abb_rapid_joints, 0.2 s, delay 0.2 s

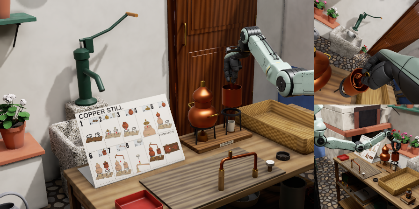R joints -36 66 50 -1 -77 0, 752 507 1127, 4 1 -100, 81 59 4, 9, tips 20 42 148, 31 69 150, 8 72 150, -13 52 67. Torso joints 653. Base. Camera -1153 192 1706, 88 32 -34, 33 -94 -3
MoveAbsJ [-36.0,65.8,50.4,-0.9,-77.0,-0.3], vmax, fine, tool0;
g_MoveTo 9.5;
Set_thumb [19.8,41.9,148.2];
Set_index [30.6,69.4,150.1];
Set_middle [7.7,71.6,150.1];
Set_ring [-13.4,52.1,67.5];
Set_torso [652.7];
Set_base [0.0,0.0,0.0];

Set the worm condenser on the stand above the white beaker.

MoveAbsJ [-35.9,63.6,51.8,-0.9,-76.3,0.0], vmax, fine, tool0;
g_MoveTo 0.0;
Set_thumb [21.8,64.7,139.4];
Set_index [28.1,56.5,145.1];
Set_middle [6.9,58.7,144.2];
